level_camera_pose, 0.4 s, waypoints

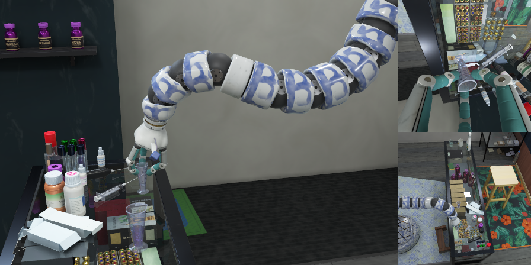R -153 500 1089, -26 94 23, -91 -32 27, 26, tips 0 -19 146, 19 11 146, -19 11 146. Camera 572, 0 34 94, 100 0 0
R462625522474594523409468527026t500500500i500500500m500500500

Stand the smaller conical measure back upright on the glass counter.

R462625522474594523409468527044t500490500i507504500m492505500
